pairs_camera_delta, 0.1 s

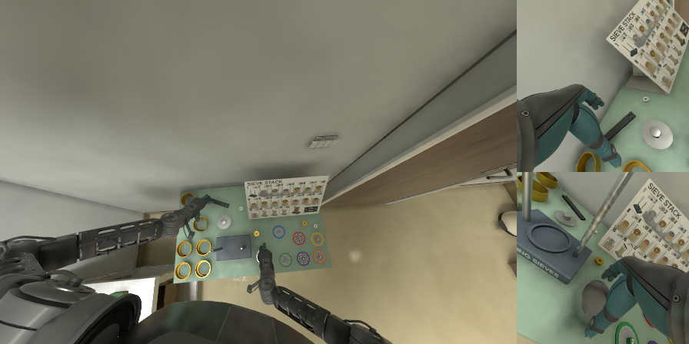R 29 454 913, 6 37 93, -8 -92 37, 94, tips 15 -8 124, 24 100 126, 6 104 125, -10 40 65. L -272 189 859, -1 36 93, -46 83 -32, 96, tips 15 9 124, 24 -101 126, 6 -103 126, -10 -40 66. Base. Head 14 69. Camera 1846, 0 -36 -93

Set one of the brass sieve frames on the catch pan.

R: position x=+1 y=+6 z=+16 grip=-20 thumb thumb_x=+0 thumb_y=+11 thumb_z=+0 index index_x=+0 index_y=-10 index_z=+0 middle middle_x=+0 middle_y=-11 middle_z=+0 ring ring_x=+0 ring_y=+0 ring_z=+0 | L: position x=-42 y=+26 z=+22 rotation rx=+0.6 ry=-2.1 rz=-2.5 grip=-1 thumb thumb_x=+0 thumb_y=-1 thumb_z=+0 index index_x=+0 index_y=+0 index_z=+0 middle middle_x=+0 middle_y=+2 middle_z=+0 ring ring_x=+0 ring_y=+0 ring_z=-1 | base forward=+0 left=+0 turn_left=+0.0
